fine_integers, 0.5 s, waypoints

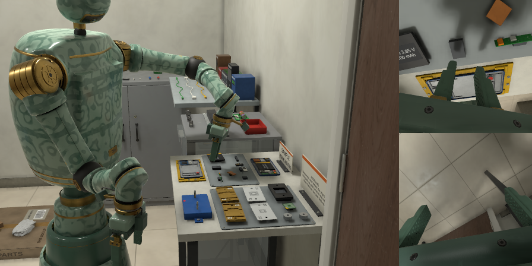R 373 -367 -9, -7 0 -100, 0 100 0, 110. L 455 183 54, -19 -8 -98, 1 -100 8, 27. Base. Camera 808 -1204 604, -27 91 -31, 96 28 -1
37270,-36692,-859,-5,-30700,35,11000,45481,18315,5362,30440,3,-2963,2724,0,0,0

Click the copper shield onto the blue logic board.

37275,-36696,-885,8,-30818,-39,11000,53146,16066,3963,28851,-4267,-4474,2724,-5,8,1
